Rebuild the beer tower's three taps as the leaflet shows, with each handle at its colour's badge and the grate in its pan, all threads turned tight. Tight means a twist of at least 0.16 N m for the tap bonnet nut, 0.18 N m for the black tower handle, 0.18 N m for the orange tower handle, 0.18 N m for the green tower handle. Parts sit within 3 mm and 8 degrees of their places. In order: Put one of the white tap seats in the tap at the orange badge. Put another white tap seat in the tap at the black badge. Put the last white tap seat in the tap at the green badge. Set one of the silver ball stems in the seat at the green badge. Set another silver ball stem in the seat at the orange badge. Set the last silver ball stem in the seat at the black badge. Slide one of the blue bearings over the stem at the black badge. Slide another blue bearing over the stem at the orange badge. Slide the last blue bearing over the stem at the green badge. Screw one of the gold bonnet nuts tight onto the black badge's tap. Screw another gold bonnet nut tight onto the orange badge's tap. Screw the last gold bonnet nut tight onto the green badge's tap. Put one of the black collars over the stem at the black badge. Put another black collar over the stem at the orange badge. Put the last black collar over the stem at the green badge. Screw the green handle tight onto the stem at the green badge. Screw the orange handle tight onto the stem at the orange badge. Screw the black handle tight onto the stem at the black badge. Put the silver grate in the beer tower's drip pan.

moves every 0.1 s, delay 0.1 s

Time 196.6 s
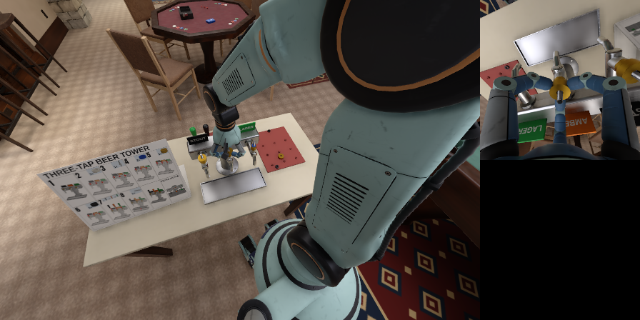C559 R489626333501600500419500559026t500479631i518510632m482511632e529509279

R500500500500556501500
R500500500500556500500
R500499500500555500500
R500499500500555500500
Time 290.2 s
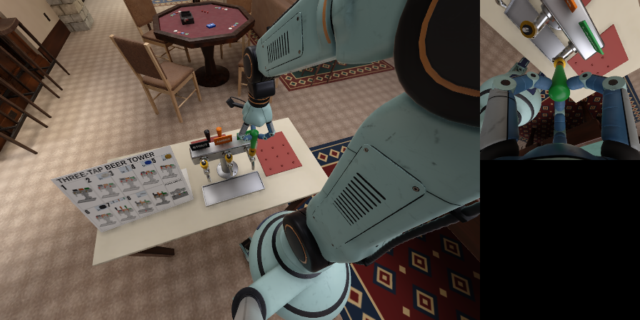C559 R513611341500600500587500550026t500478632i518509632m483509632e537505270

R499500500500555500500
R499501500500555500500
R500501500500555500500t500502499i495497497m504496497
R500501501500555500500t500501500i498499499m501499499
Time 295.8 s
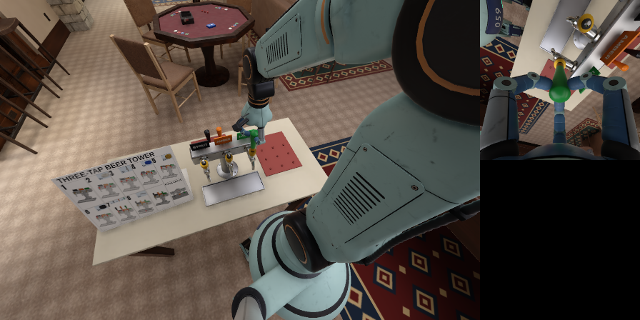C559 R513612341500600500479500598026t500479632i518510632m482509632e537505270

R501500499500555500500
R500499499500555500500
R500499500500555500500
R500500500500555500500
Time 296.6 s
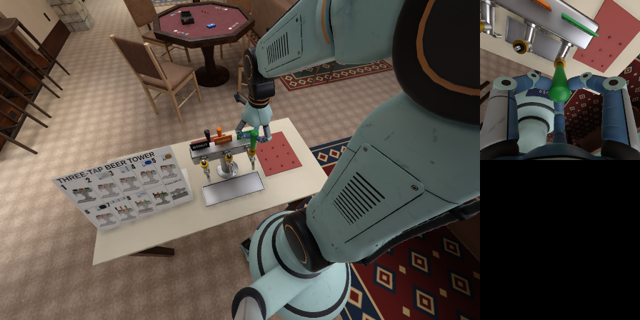C559 R513612341500600500599500511026t500478632i518510632m482509631e537505270

R500500500500555500500t500503499i495497497m504498498
R500500500500555500500t500501499i498499499m501499499
R500500500500548500500t500499500i501501500m499500500
R500500500500510500500t500497500i503502500m497501500
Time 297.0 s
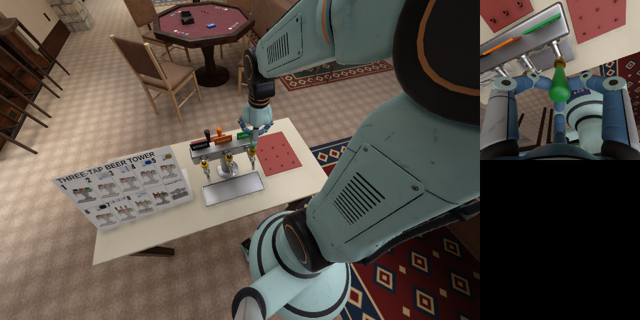C559 R513612341500600500576500435026t500478632i518510632m481509632e537505270

R500500500500468500500t500497500m498501500
R500500500500448500500
R500500500500444500500m499501500
R500500500500444500500m499502500
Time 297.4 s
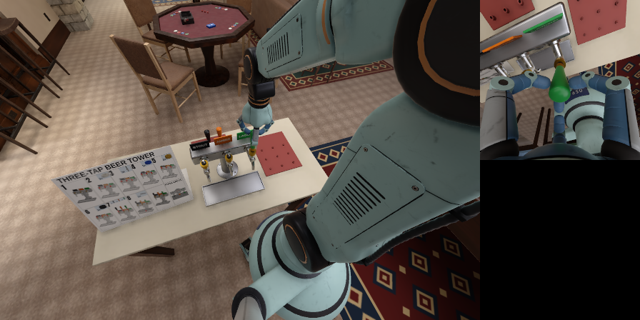C559 R513612341500600500589500455032t500475632i521512632m479510632e537505270

R500500500500444500500i501501501m499502501
R500500500500444500500
R500500500500445500500t500500501
R500500500500445500500
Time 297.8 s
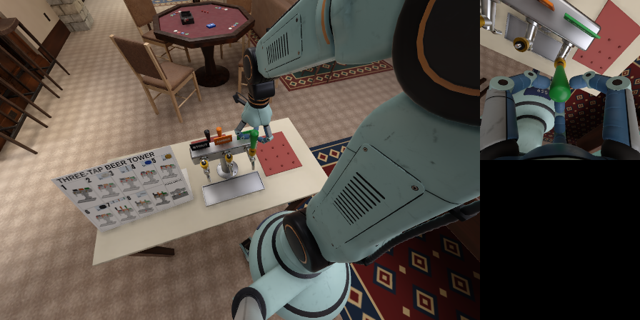C559 R513612341500600500593500536035t500475632i522512633m478512632e537505270

R500500500500444500500
R500500500500444500500
R500500500500444500500
R500500500500445500500
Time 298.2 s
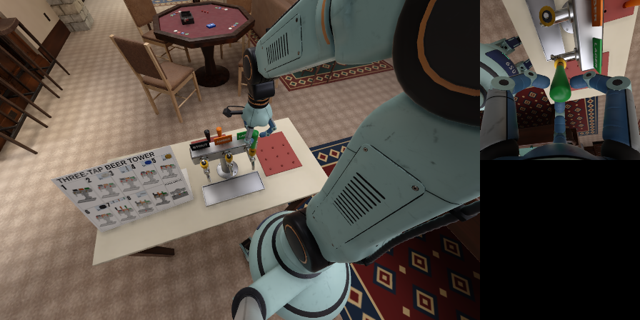C559 R513612341500600500536500593035t500474633i522513633m478512633e537505270

R500500501500444500500
R500500501500444500500
R500500500500445500500
R500500500500445500500
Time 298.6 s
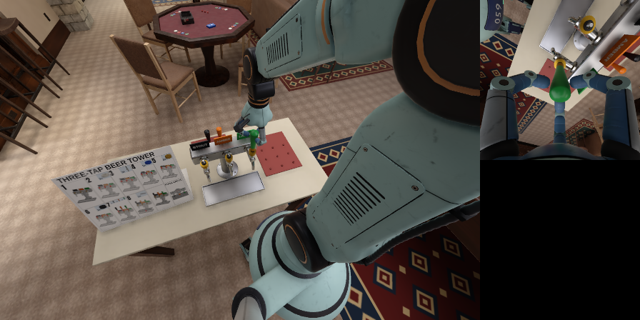C559 R513612341500600500455500589035t500474633i522513633m478512633e537505270

R500500500500445500500
R500500500500444500500
R500500500500445500500
R500500500500445500500
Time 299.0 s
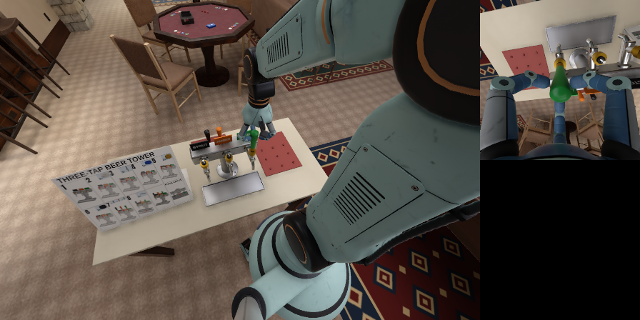C559 R513612341500600500404500527035t500475633i522513633m478512633e537505270

R500500500500445500500
R500500500500444500500
R500500500501444500500
R500500500501445500500
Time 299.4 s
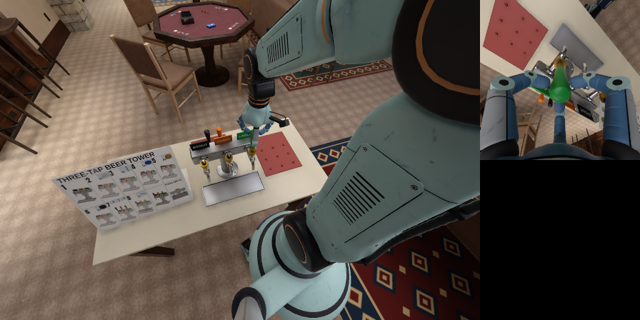C559 R513612341500600500415500447035t500475633i522513633m478512633e537505271

R500500499500444499500t500505500i496497500m505498500
R500500500500444499500
R500500500500448500500t500505500i495497500m505498500
R500500500500468500500t500499500i498499500m500500499
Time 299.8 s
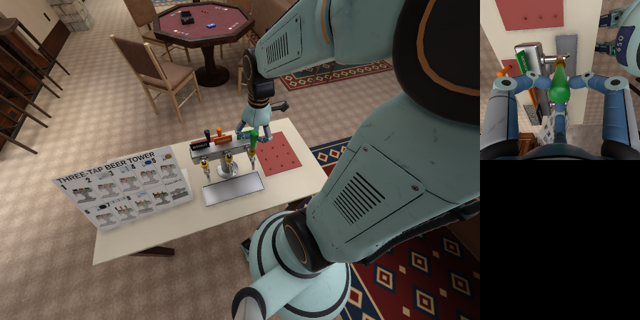C559 R513612341500600500482500402029t500478633i519511633m480511633e537505270

R500500500500488500500t500501499i497498498m503498498
R500500500t500503497i495497496m506497496
Rt500505496i493496495m508496495
R500500500500504500500t500505497
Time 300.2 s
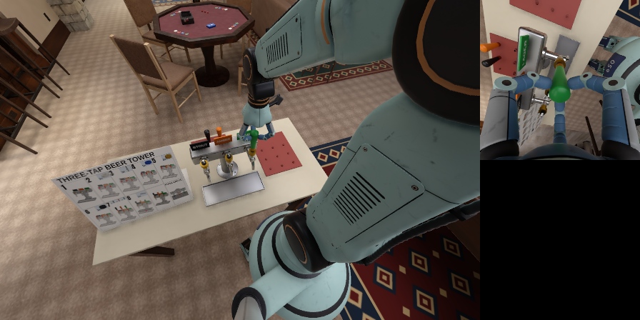C559 R513612341500600500511500401027t500478633i518510633m481511633e537505270

R500499500500523500500m507496496
R500499500500544500500t500504498
R500499500500554500500
R500499500500556500500
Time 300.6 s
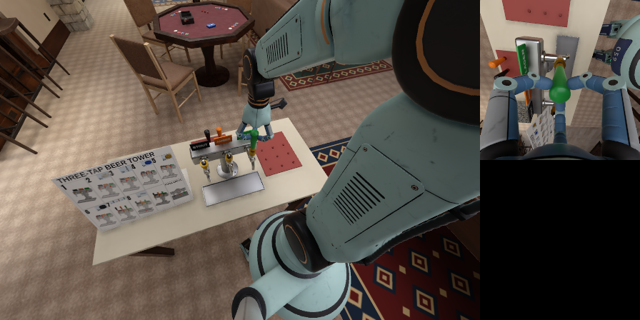C559 R513612341500600500478500402026t500479632i518510632m482511632e537505270

R501499500500556500500
R501499500500555500500
R500499500500556500500
R500499500500556500500
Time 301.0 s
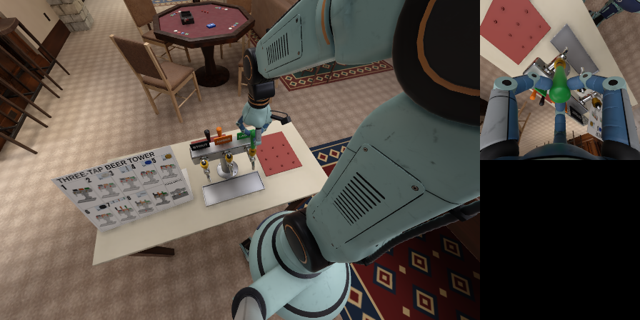C559 R513612341500600500413500451026t500479632i518510632m482511632e537505270

R501499500500555500500
R501499500500556500500
R501499500500556500500
R501499500500556501500
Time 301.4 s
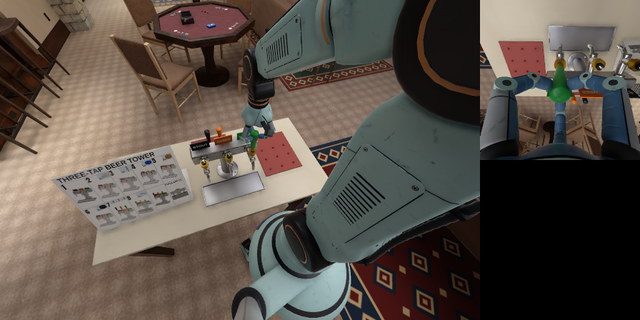C559 R513612341501600500405500531026t500479632i518510632m482511632e537505270

R501500500500555501500
R501499500500556500500
R501499500499555500500
R501500500500555500500
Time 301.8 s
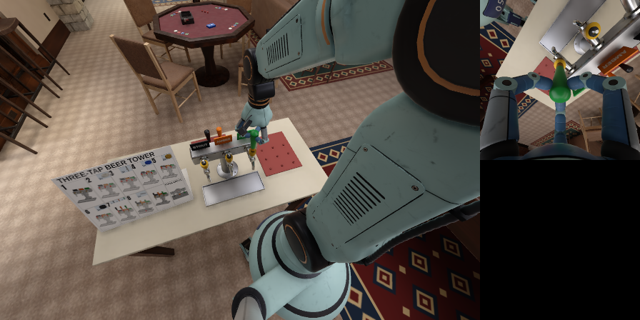C559 R513612341500600500460500592026t500479632i518510632m482511632e537505270

R501499500500556500500
R501499500500556500500i492497496m505494497
R501500500500556500500
R500499500500555500500
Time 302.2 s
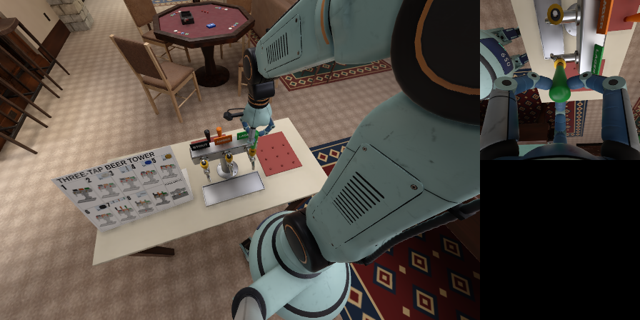C559 R513612341500600500540500592026t500479632i519509632m482511632e537505271

R500499499500556501500
R501500499500556500500
R500500499500556500500
R500500500500556500500
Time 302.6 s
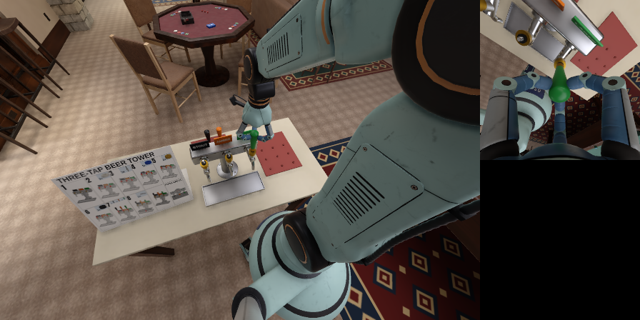C559 R513612341500600500595500532026t500478632i518509632m482510632e537505271

R500499500500556500500
R500499500500556500500t500503498i495498497m504497497
R500500500500555500500t500501499i498499499m502499499
R500500500500547500500t500499500i501501500m500501500
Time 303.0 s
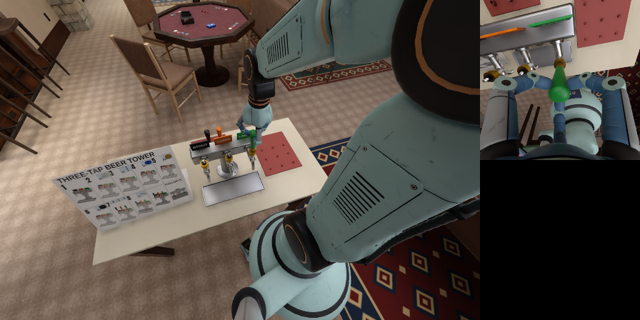C559 R513612341500600500587500451026t500478632i518509632m482510633e537505270

R500500500500510500500t500497500i503502500m498501500
R500500500500468500500t500497500i503502500m497501500
R500500500500448500500
R500500500501444500500i502501500m498501500
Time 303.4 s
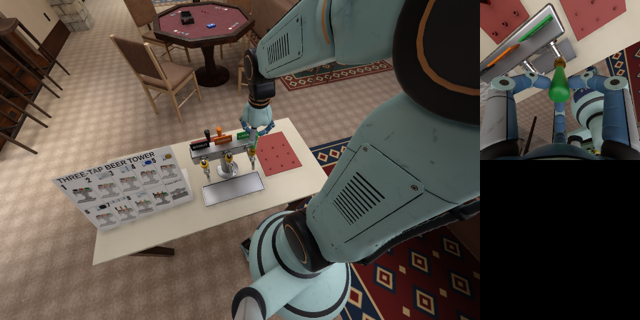C559 R513612341500600500578500438031t500475632i520511632m480511633e537505270

R500500500501444500500i501501500
R500500500500445500500
R500500500500444500500i500501500
R500500500500444500500
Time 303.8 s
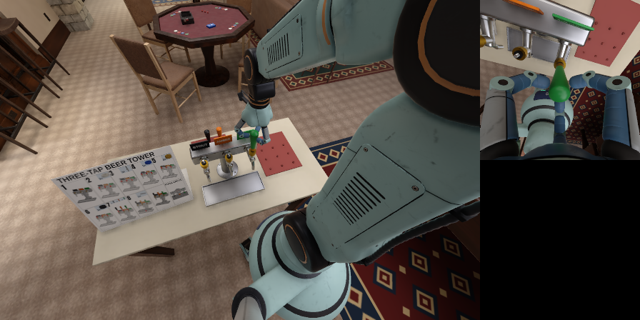C559 R513612341500600500599500516035t500474632i522512632m478512633e537505270

R500500500500445500500
R500500500500445500500
R500500500500444500500
R500500500500444500500
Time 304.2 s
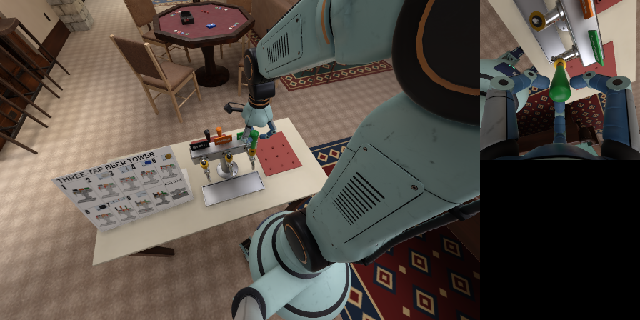C559 R513612341500600500554500584035t500474632i522512633m478512633e537505270

R500500500500444500500
R500500500500445500500
R500500500500444500500
R500500500500444500500
